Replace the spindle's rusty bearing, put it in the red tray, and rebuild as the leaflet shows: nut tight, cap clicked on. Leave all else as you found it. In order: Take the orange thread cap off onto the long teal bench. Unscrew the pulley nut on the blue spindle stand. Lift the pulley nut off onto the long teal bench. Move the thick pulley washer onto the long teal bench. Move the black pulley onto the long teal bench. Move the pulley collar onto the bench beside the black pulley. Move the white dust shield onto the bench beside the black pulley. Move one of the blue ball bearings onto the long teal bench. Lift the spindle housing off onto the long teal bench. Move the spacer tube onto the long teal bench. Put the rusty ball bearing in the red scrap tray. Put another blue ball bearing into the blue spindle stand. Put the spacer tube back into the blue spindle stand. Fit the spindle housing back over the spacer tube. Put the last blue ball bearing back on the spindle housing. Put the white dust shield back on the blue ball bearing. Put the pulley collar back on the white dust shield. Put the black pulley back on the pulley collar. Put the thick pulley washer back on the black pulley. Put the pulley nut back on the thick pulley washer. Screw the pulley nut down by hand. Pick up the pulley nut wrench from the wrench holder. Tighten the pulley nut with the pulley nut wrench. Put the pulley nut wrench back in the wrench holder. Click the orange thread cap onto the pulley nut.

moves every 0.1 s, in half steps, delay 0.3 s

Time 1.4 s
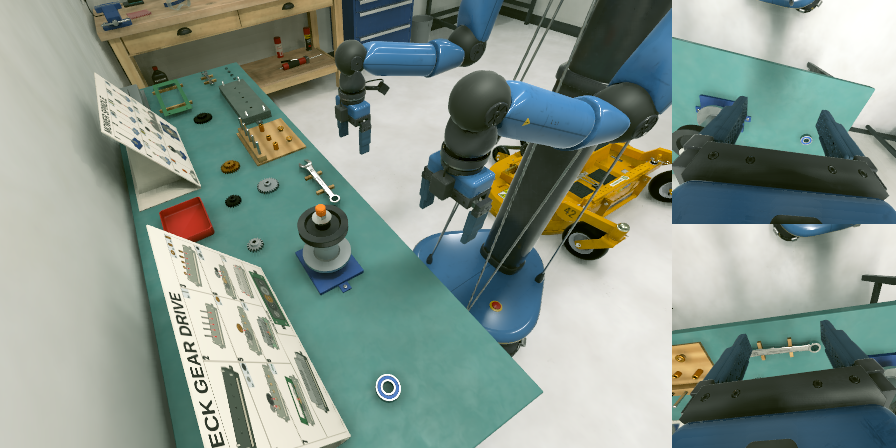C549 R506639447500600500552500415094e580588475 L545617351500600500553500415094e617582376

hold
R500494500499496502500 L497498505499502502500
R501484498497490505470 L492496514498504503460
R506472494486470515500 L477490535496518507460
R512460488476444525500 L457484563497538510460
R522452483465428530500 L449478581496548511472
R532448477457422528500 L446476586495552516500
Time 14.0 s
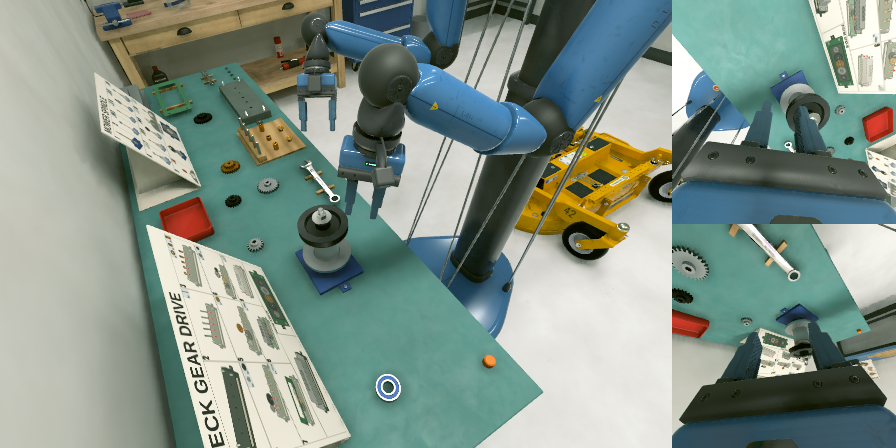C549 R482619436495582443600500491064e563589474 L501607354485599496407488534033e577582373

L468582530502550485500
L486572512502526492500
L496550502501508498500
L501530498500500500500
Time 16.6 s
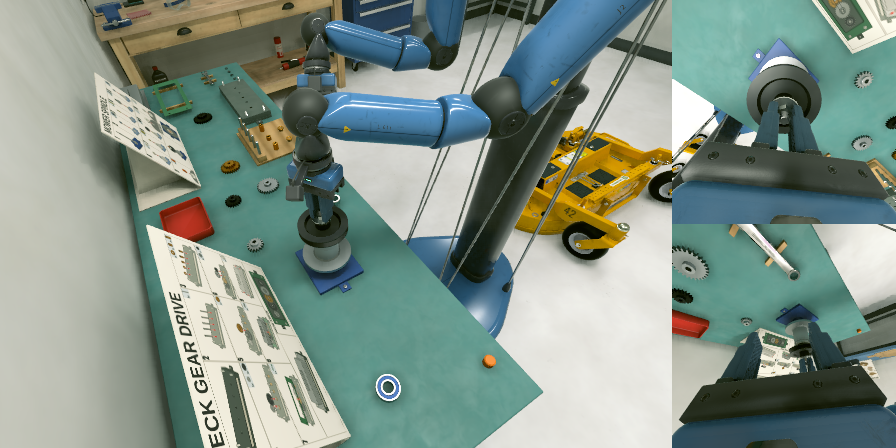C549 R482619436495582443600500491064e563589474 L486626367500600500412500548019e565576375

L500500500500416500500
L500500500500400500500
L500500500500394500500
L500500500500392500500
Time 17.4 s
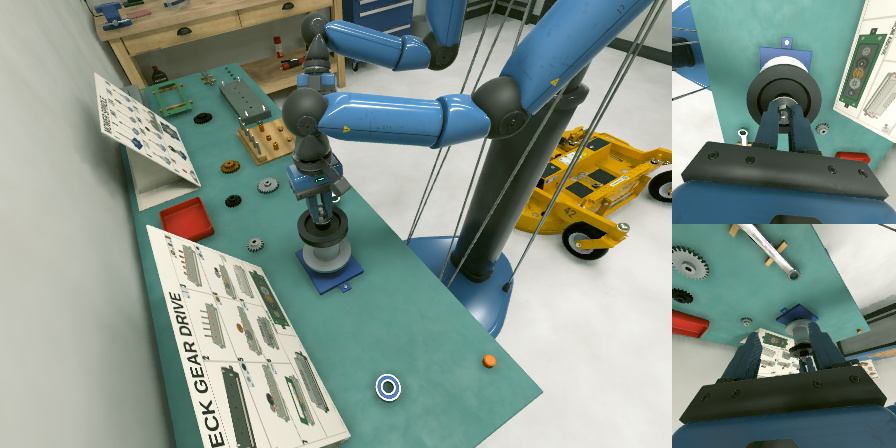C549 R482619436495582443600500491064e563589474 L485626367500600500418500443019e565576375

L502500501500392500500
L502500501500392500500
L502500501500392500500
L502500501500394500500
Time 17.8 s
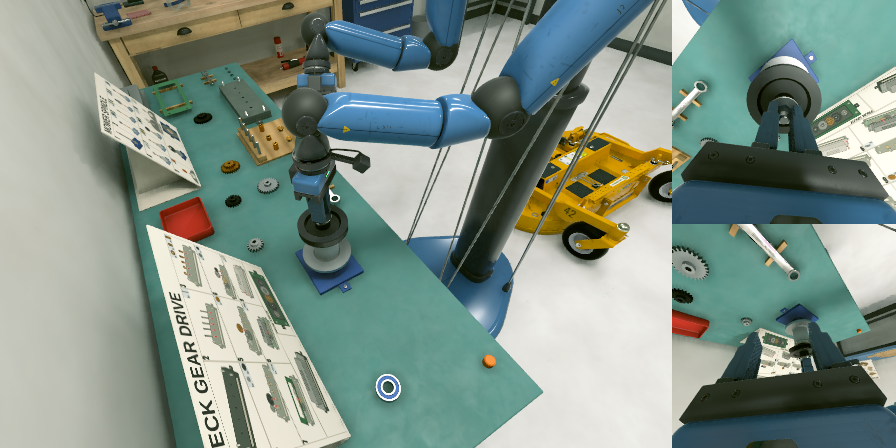C549 R482619436495582443600500491064e563589474 L485626367500600500487500401019e565576375

L502500501500392500500
L502500501500392500500
L502500501500392500500
L502500501500392500500
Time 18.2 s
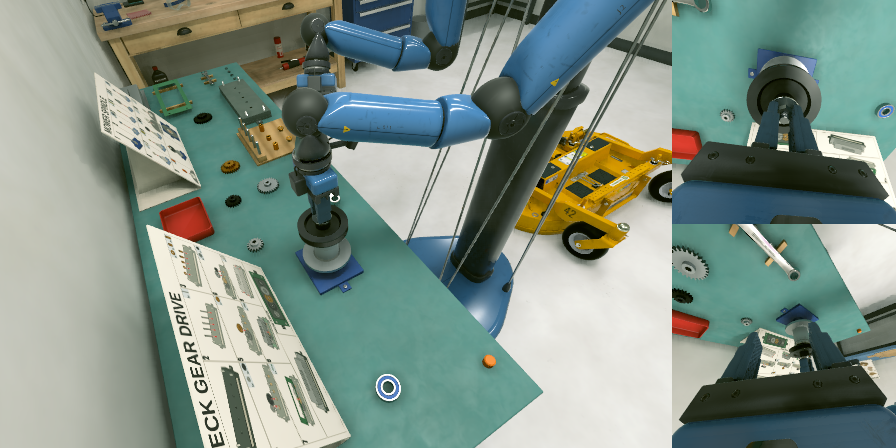C549 R482619436495582443600500491064e563589474 L485626367500600500564500423019e565576375

L502500501500392500500
L502500501500394500500
L500500500500394500500
L500500500500392500500
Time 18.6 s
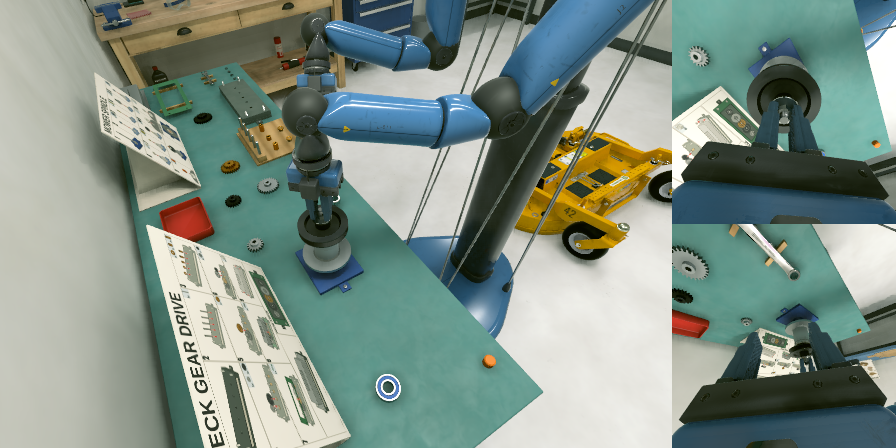C549 R482619436495582443600500491064e563589474 L486626367500600500600500495019e565576375

L500500500500392500500
L500500500500396500500
L500500500500410500500
L500500500500430500510
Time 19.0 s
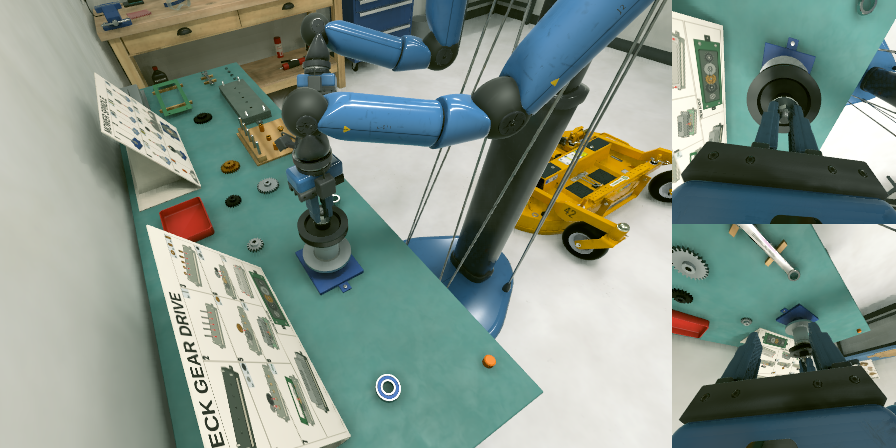C549 R482619436495582443600500491064e563589474 L486626367500600500571500570019e565576375

L500500500500462500500
hold
hold
hold
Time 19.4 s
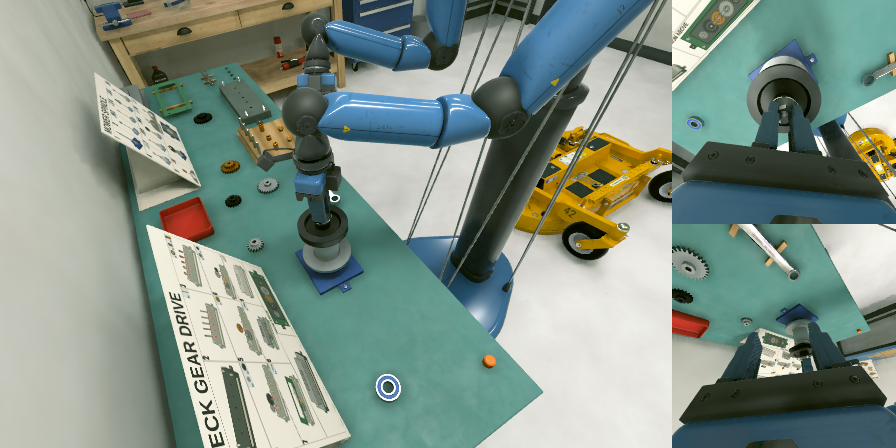C549 R482619436495582443600500491064e563589474 L486626367500600500518500598019e565576375

hold
hold
hold
L500498500500526500500
L500498500500554500500
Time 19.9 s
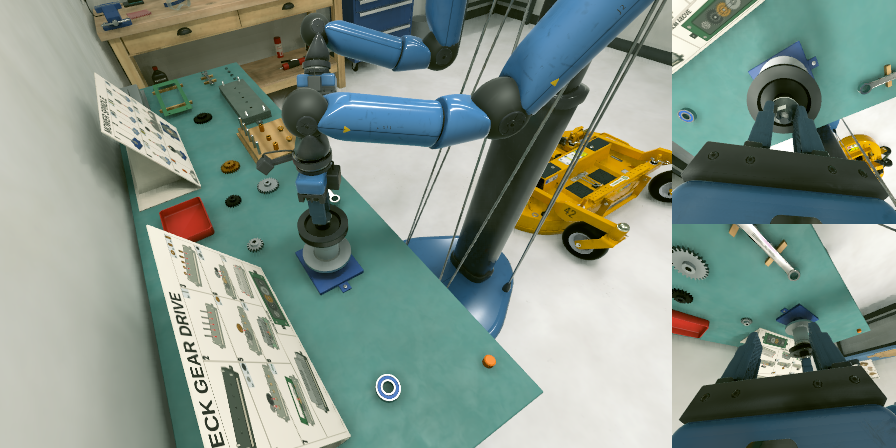C549 R482619436495582443600500491064e563589474 L486626367500600500517500599029e565576375

L500500500500578500500
L502500501500596500500
L502500501500602500500
L500500500500602500500
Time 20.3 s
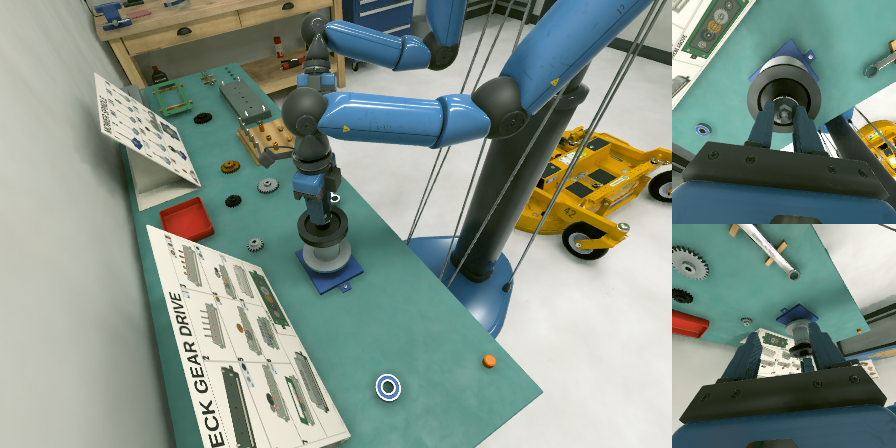C549 R482619436495582443600500491064e563589474 L486626367500600500551500586029e565576375

L500500500500602500500
L500498500500604500500
L500498500500604500500
L500500500500602500500
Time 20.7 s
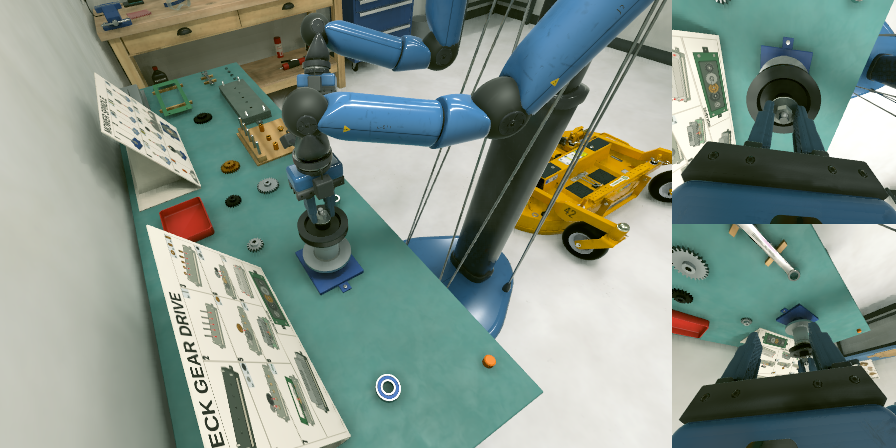C549 R482619436495582443600500491064e563589474 L486626367500600500597500524029e565576375

L500500500500602500500
L502500501500602500500
L502500501500602500500
L500500500500604500500
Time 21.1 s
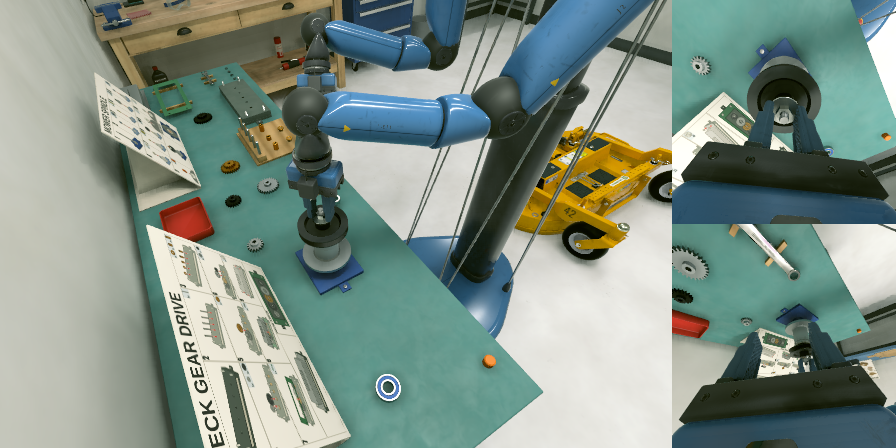C549 R482619436495582443600500491064e563589474 L486626367500600500585500448029e565576375

L500498500500604500500
L500498500500602500500
L500500500500602500500
L500500500500604500500
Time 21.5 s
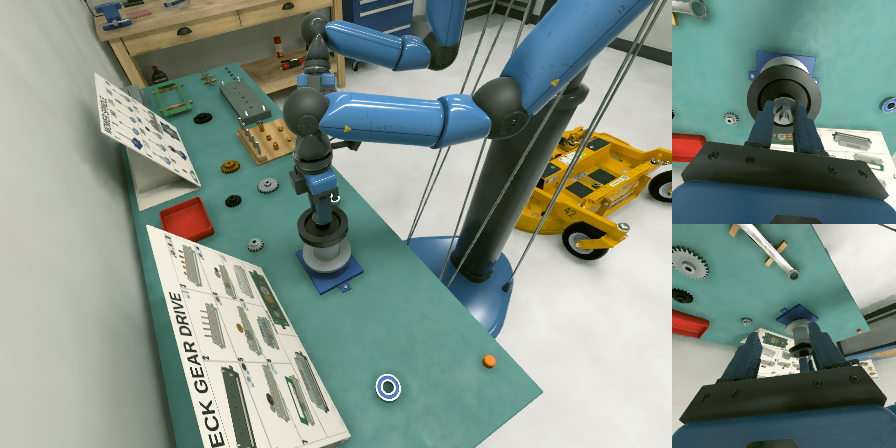C549 R482619436495582443600500491064e563589474 L486626367500600500522500403029e565576375

L500500500498604499500
L501500498498602499500
L500500500500602500500
L500498500500604500500
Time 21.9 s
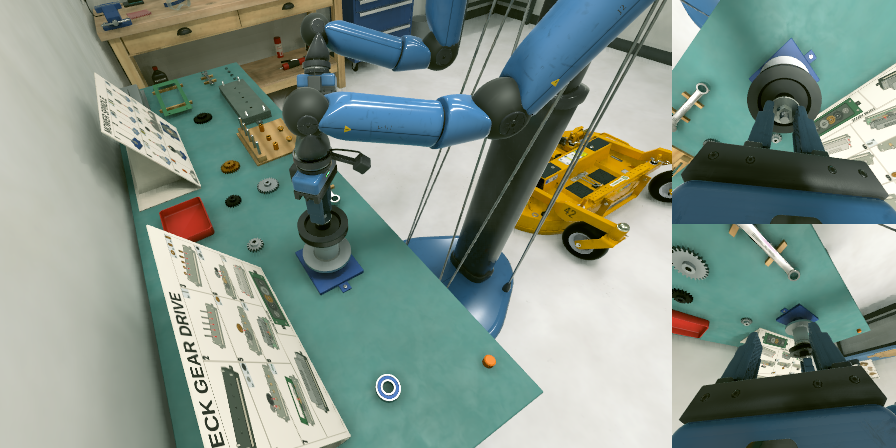C549 R482619436495582443600500491064e563589474 L486626367500600500446500416029e565576375

L500498500500604500500
L500500500500602500500
L502500501500602500500
L502500501500600500500
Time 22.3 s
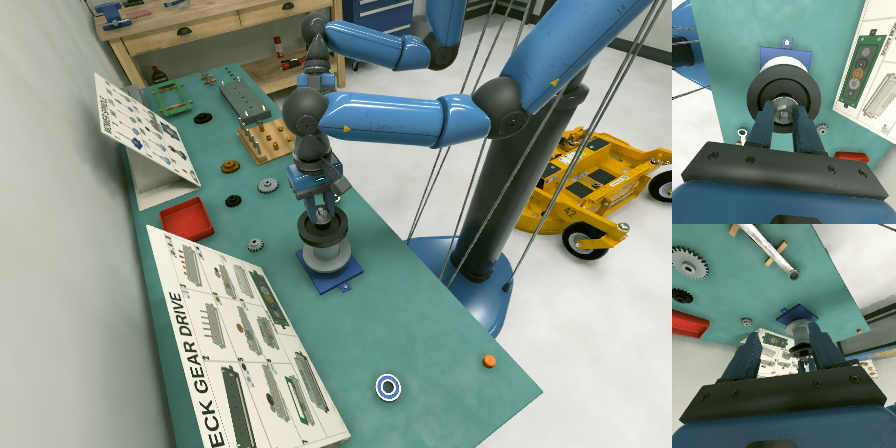C549 R482619436495582443600500491064e563589474 L485626367500600500402500479029e565576375

L500500500500586500500
L500500500500566500500
L500498500500536500500
hold
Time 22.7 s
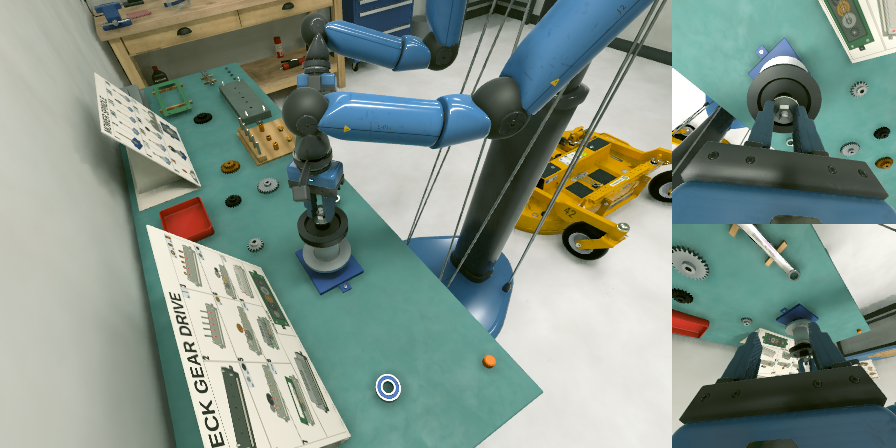C549 R482619436495582443600500491064e563589474 L486626367500600500413500550029e565576375

hold
L500500500500500500472
hold
hold
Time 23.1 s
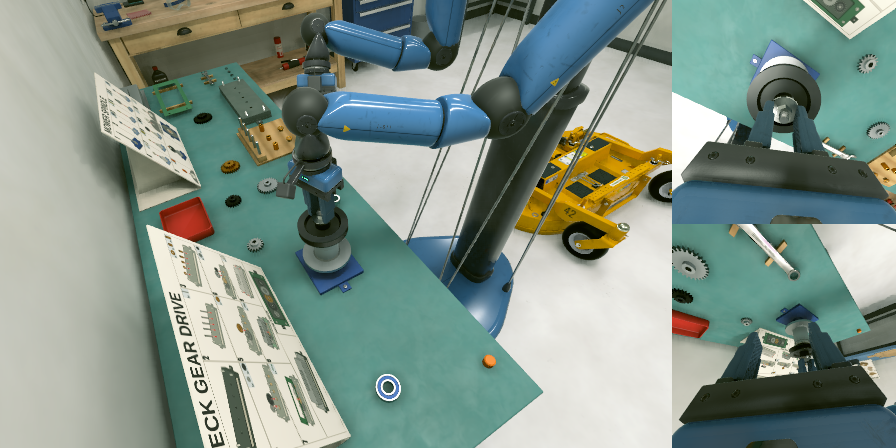C549 R482619436495582443600500491064e563589474 L486626367500600500423500564029e565576375

hold
hold
hold
L500500500500496500500
L500500500500474500500
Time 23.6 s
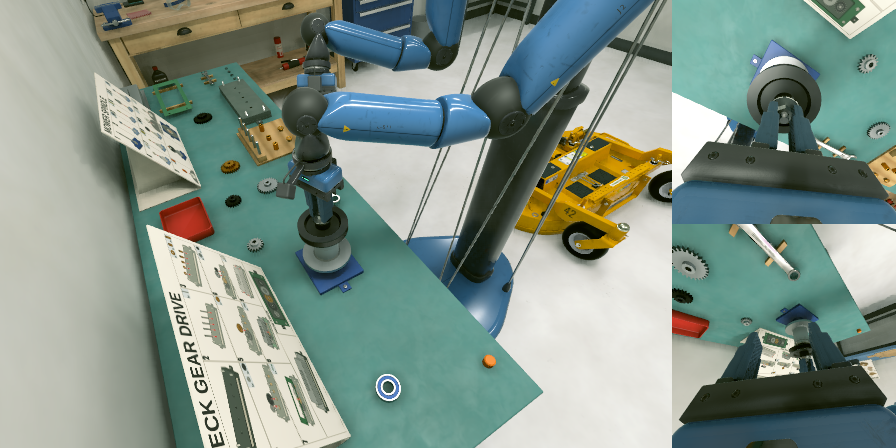C549 R482619436495582443600500491064e563589474 L486626367500600500423500564019e565576375

L500500500500446500500
L500498500500422500500
L500498500500406500500
L500498500500400500500
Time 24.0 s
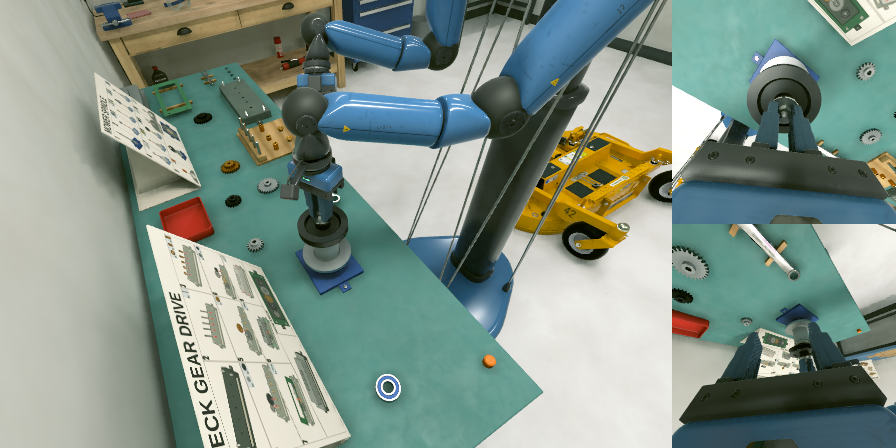C549 R482619436495582443600500491064e563589474 L486626367500600500411500546018e565576375

L500498500500396500500
L500498500500396500500
L500498500500398500500
L500498500500398500500
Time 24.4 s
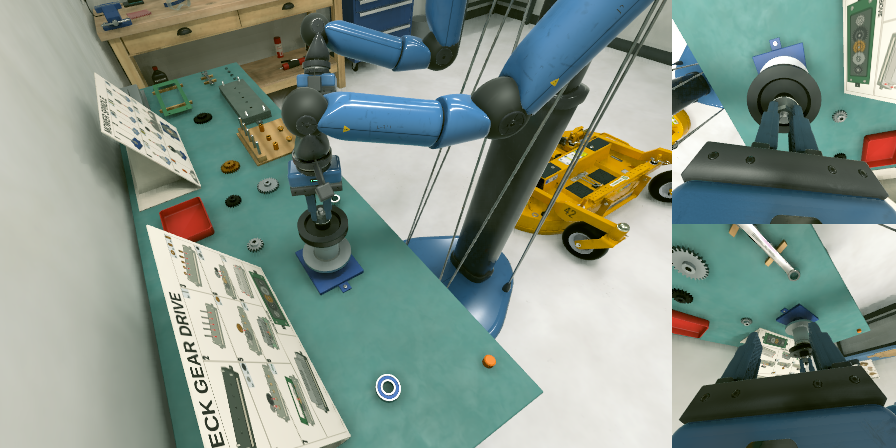C549 R482619436495582443600500491064e563589474 L486626367500600500404500472018e565576375

L500498500500396500500
L502498501500396500500
L502498501500398500500
L502498501500398500500
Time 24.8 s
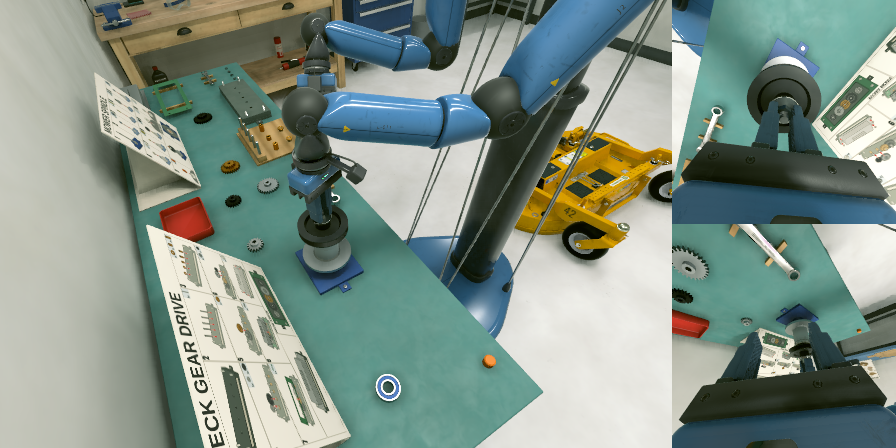C549 R482619436495582443600500491064e563589474 L485626367500600500452500412018e565576375

L502500501500396500500
L502500501500396500500
L502500501500398500500
L502500501500398500500
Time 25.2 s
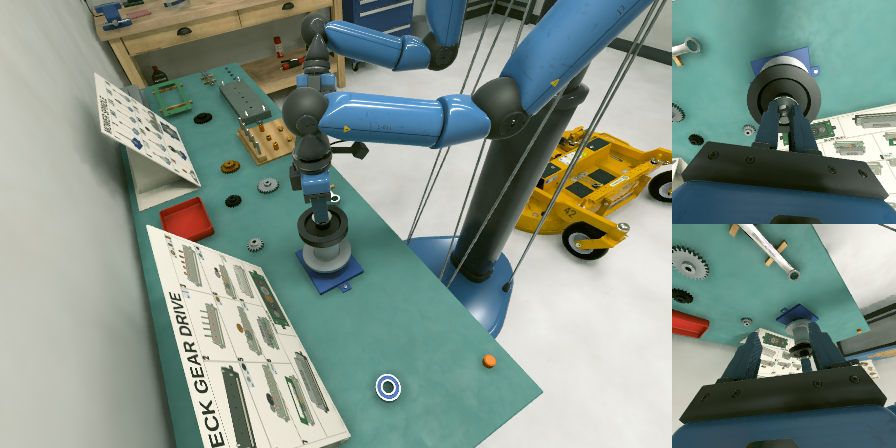C549 R482619436495582443600500491064e563589474 L485626367500600500529500404018e565576375

L502500501500396500500
L502498501500396500500
L502498501500398500500
L502498501500398500500
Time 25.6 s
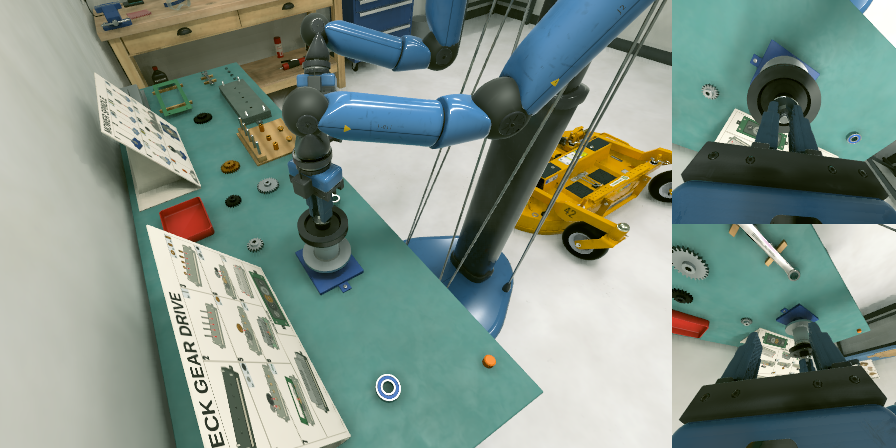C549 R482619436495582443600500491064e563589474 L486626367500600500589500454018e565576375

L502498501500396500500
L502498501500396500500
L500498500500398500500
L500498500500398500500
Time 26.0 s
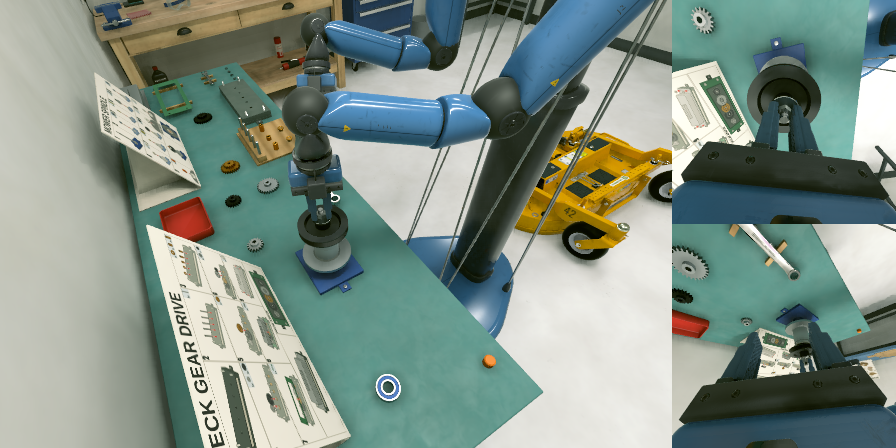C549 R482619436495582443600500491064e563589474 L486626367500600500595500531018e565576375

L500498500500400500500
L500498500500414500500
L500498500500434500510
L500500500500464500500
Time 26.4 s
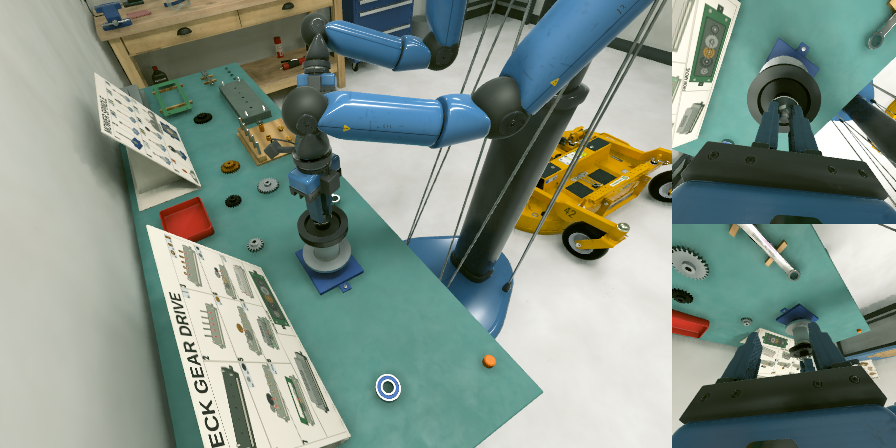C549 R482619436495582443600500491064e563589474 L486626367500600500546500589018e565576375

L500500500500488500500
hold
hold
hold
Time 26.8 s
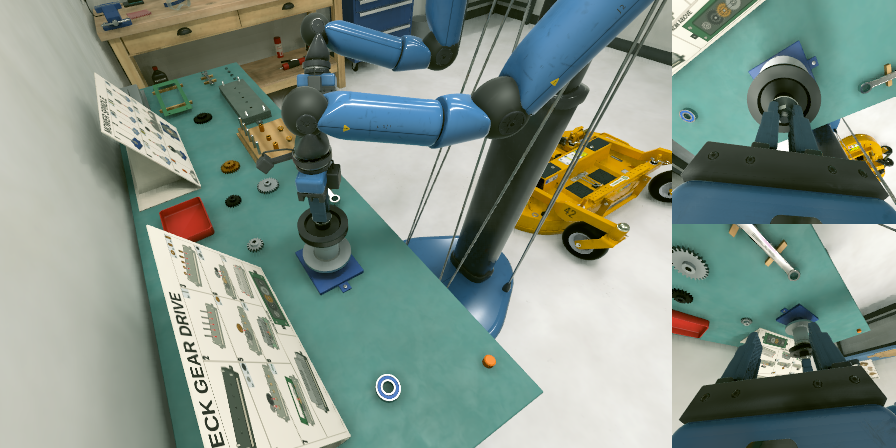C549 R482619436495582443600500491064e563589474 L486626367500600500516500599022e564576375

hold
L502498501
hold
hold
L500500500
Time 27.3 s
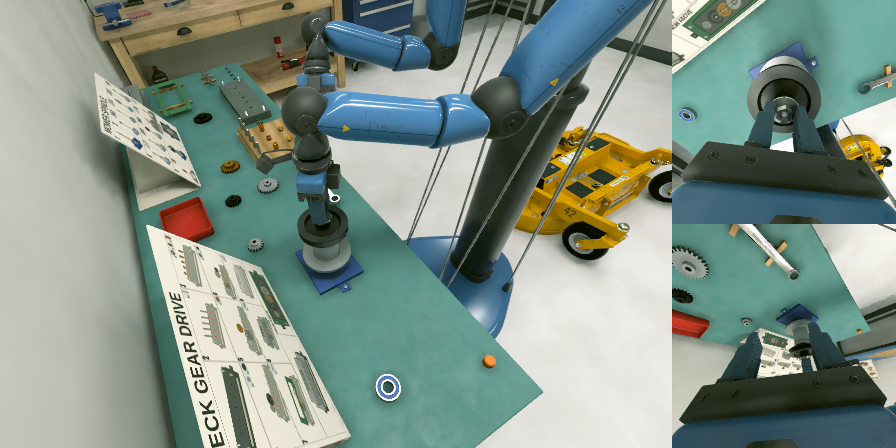C549 R482619436495582443600500491064e563589474 L486626367500600500516500599028e564576375

L500500500500504500500
L500500500500526500500
L500500500500552500500
L500500500500578500500
L500498500500596500500
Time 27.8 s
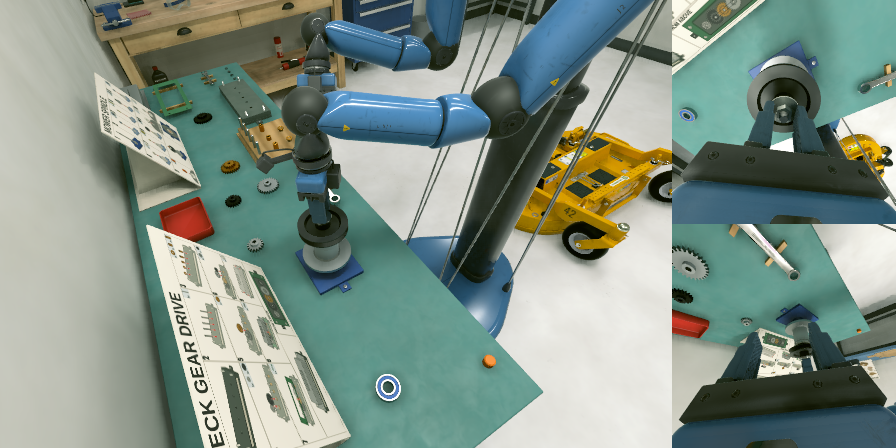C549 R482619436495582443600500491064e563589474 L486626367500600500520500598028e565576375

L500498500500602500500
L500500500500602500500
L500500500500604500500
L502500501500604500500
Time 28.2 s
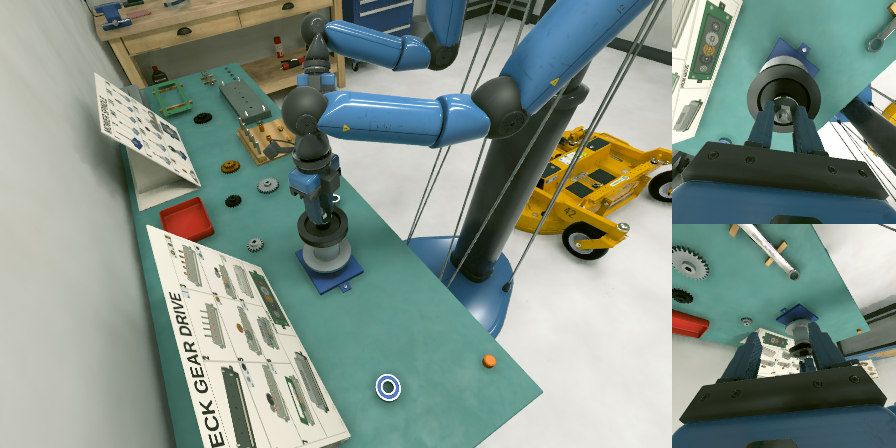C549 R482619436495582443600500491064e563589474 L486626367500600500574500567028e564576375

L502500501500602500500
L500500500500602500500
L500498500500602500500
L501498498501602498500
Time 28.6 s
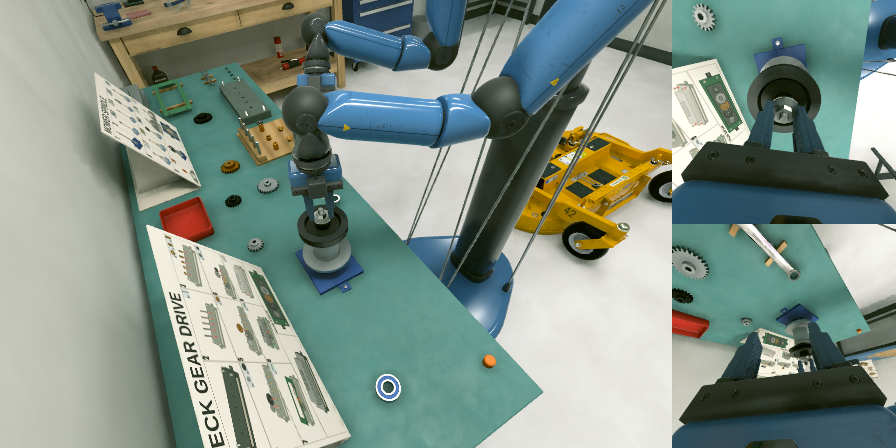C549 R482619436495582443600500491064e563589474 L486626367500600499600500494028e565576375

L501500498501604498500
L500500500500604500500
L500500500500602500500
L500500500500602500500
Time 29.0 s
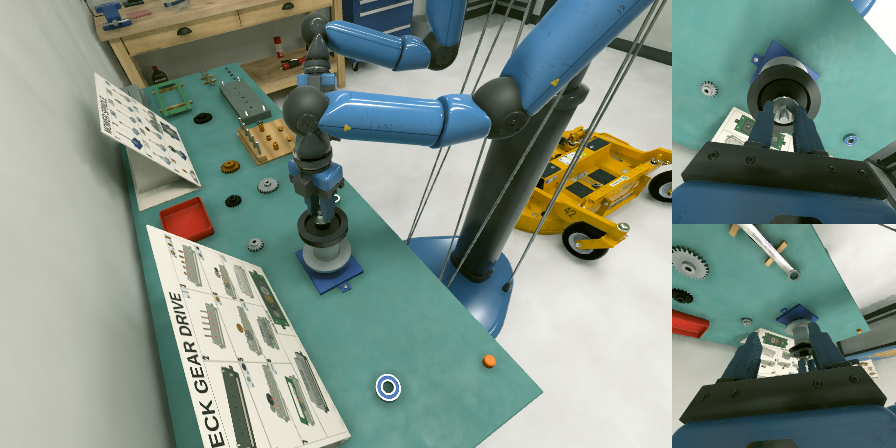C549 R482619436495582443600500491064e563589474 L486626367500600500566500425028e565576375

L500498500500602500500
L502498501500604500500
L500500500500604500500
L500500500500602500500
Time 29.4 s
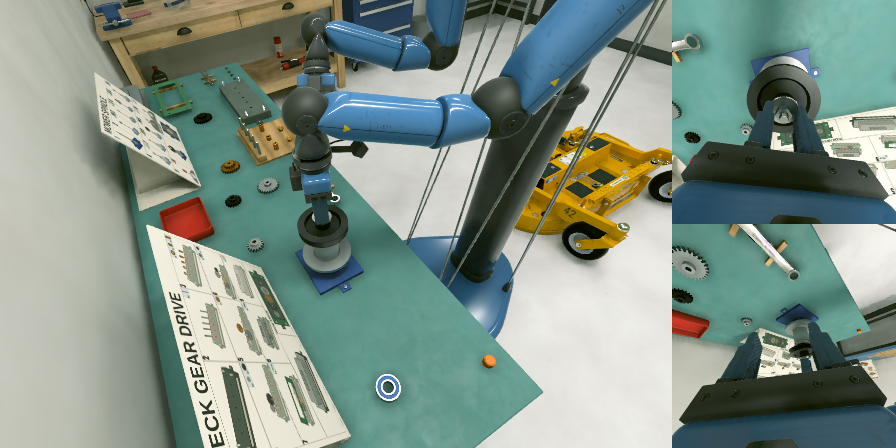C549 R482619436495582443600500491064e563589474 L486626367500600500493500400028e565576375

L500498500500602500500
L500500500500604500500
L500500500500604500500
L502500501500604500500
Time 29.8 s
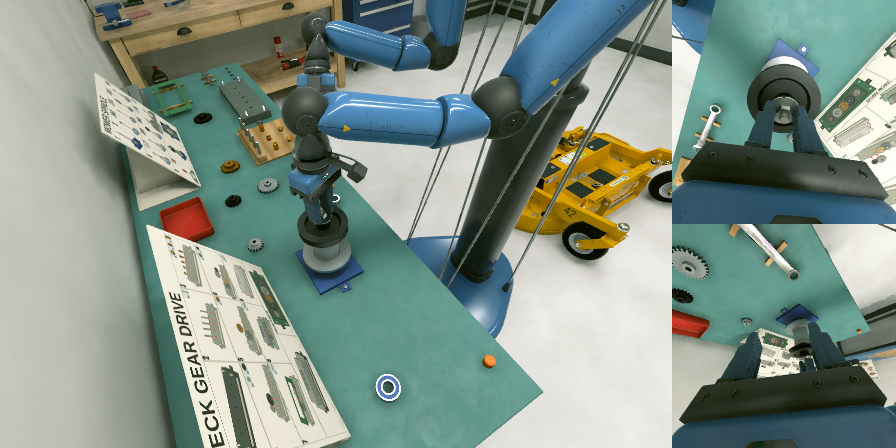C549 R482619436495582443600500491064e563589474 L486626367500600500424500435028e565576375

L502498501500602500500
L500500500500600500500
L500500500500586500500
L500500500500564500500
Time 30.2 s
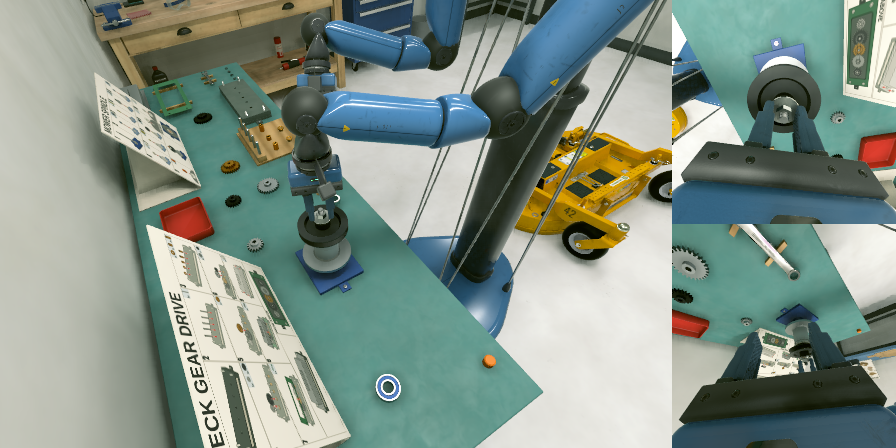C549 R482619436495582443600500491064e563589474 L486626367500600500400500509028e565576375

L500498500500536500500
hold
hold
L500500500500500500472
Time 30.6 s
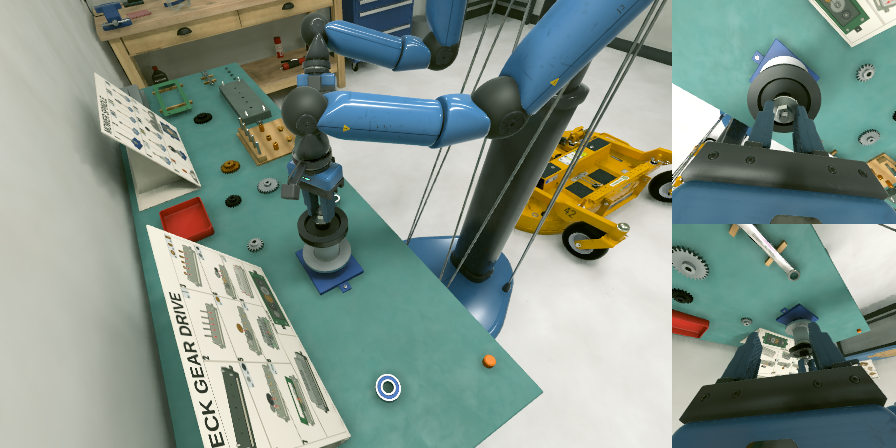C549 R482619436495582443600500491064e563589474 L486626367500600500421500562028e564576375

hold
hold
hold
L500500500499496502500
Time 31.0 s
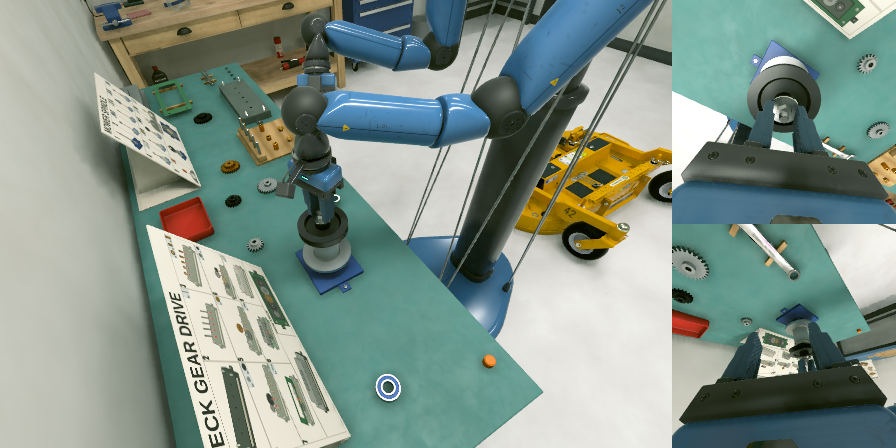C549 R482619436495582443600500491064e563589474 L486626367500600500423500564026e564576375

L500500500499474502500
L500500500500446500500
L500500500500422500500
L500500500500406500500
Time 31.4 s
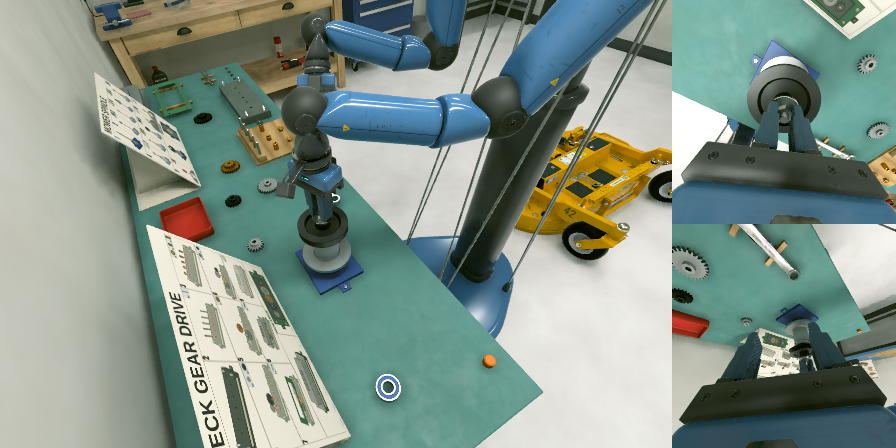C549 R482619436495582443600500491064e563589474 L486626367500600500420500560019e565576375

L500500500500398500500
L500500500500396500500
L500500500500398500500
L500500500500398500500
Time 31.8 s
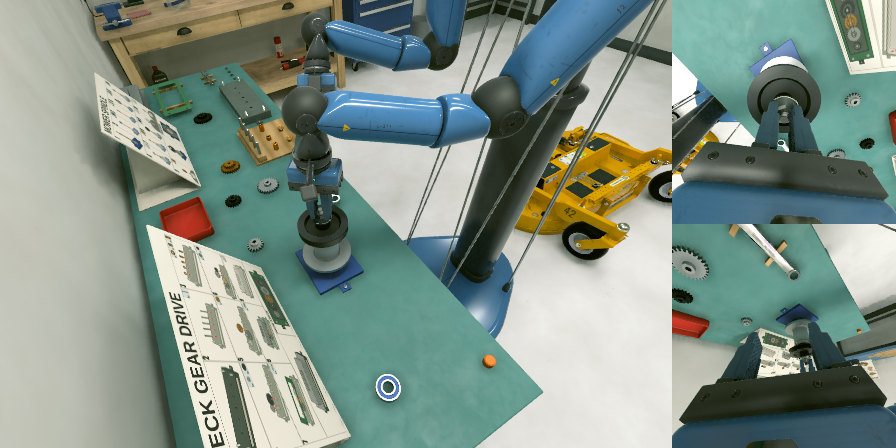C549 R482619436495582443600500491064e563589474 L486626367500600500400500502018e564576375

L500500500500396500500
L500500500500396500500
L500500500499398502500
L500500500499398502500
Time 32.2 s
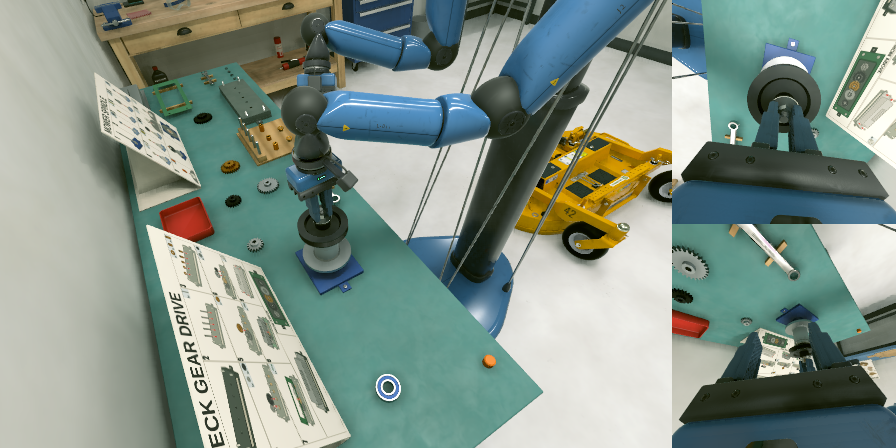C549 R482619436495582443600500491064e563589474 L486626367500600500428500430018e564576375

L500500500500396500500
L502500501500396500500
L502500501500398500500
L502500501500398500500
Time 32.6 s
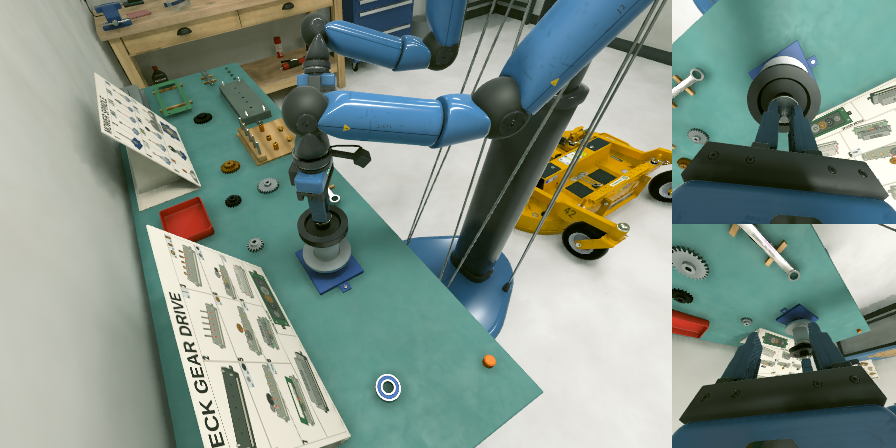C549 R482619436495582443600500491064e563589474 L486626367500600500500500400018e565576375

L502500501500396500500
L500500500500396500500
L500500500500398500500
L500498500500398500500
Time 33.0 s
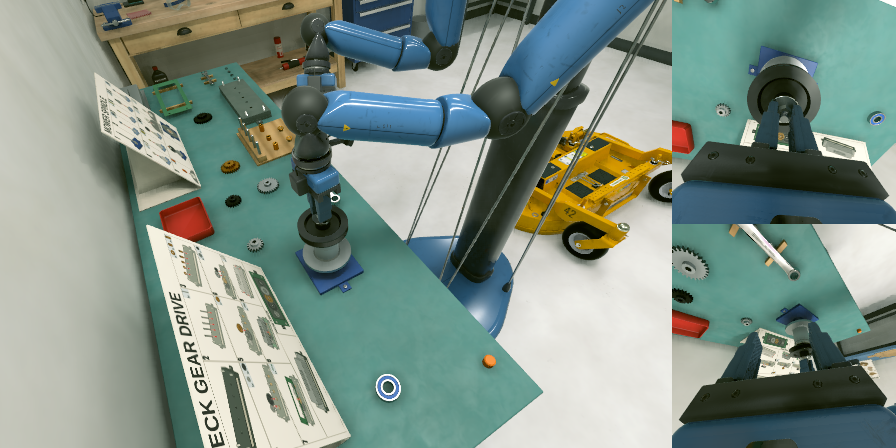C549 R482619436495582443600500491064e563589474 L486626367500600500571500429018e565576375

L500498500500396500500
L502498501500396500500
L502498501500396500500
L500498500500398500500
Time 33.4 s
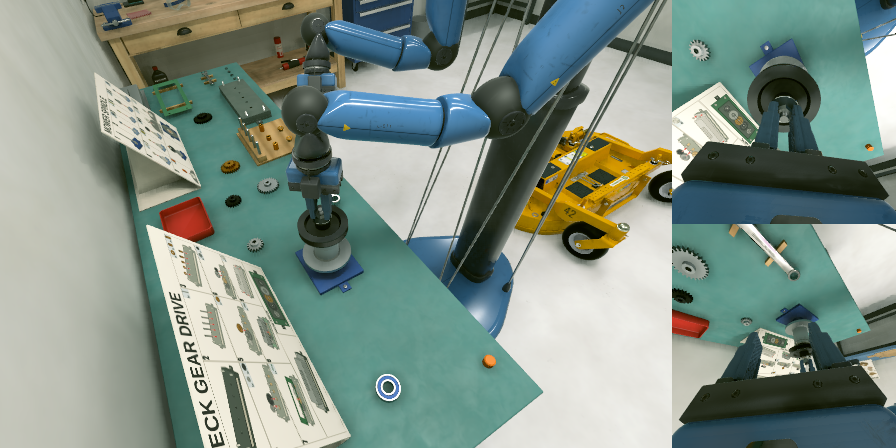C549 R482619436495582443600500491064e563589474 L486626367500600500600500501018e565576375

L500500500500398500500
L500500500500400500500
L500500500500414500500
L500500500500434500510
